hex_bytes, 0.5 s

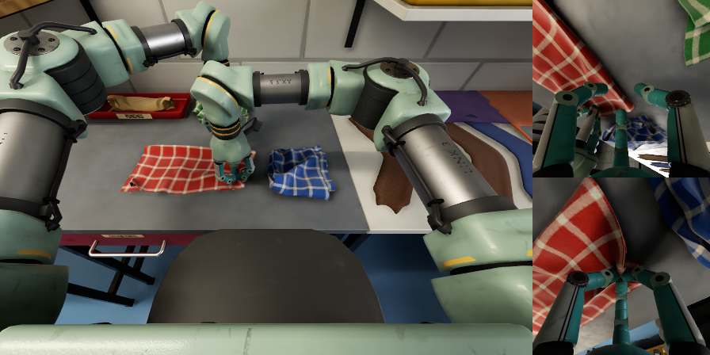R -82 416 333, 0 100 0, 32 0 -95, 2, tips 0 -10 142, 7 5 142, -8 5 142. L -106 369 459, 5 98 -19, 14 19 97, 44, tips 0 30 147, 26 -15 146, -26 -15 146. Base. Head 0 52. Camera 1208, 0 79 62, 100 0 0

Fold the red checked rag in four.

7FD7FB762A018D7802E1E8008008007F27FF7F6800800800802804802800800800AFB800800800800800800800800800800800800800800
